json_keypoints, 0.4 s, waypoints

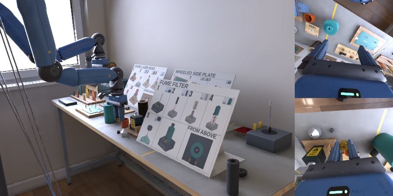R 428 -261 822, 1 0 -100, 12 99 0, 27. L 506 -53 990, 0 0 -100, 0 100 0, 94. Base. Camera -409 -1196 1208, 73 65 -23, 65 -76 -5
{"right": {"points": [427.1, -260.8, 942.0, 425.2, -284.1, 822.0, 430.9, -237.9, 822.0]}, "left": {"points": [505.7, -52.9, 1110.5, 505.7, 4.1, 990.4, 505.6, -109.9, 990.5]}, "base": [0.0, 0.0, 0.000]}

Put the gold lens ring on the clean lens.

{"right": {"points": [438.5, -326.6, 1008.5, 448.9, -341.2, 888.5, 427.0, -312.9, 888.5]}, "left": {"points": [505.7, -53.2, 1110.3, 505.8, 3.8, 990.3, 505.7, -110.2, 990.3]}, "base": [0.1, -0.1, 0.000]}
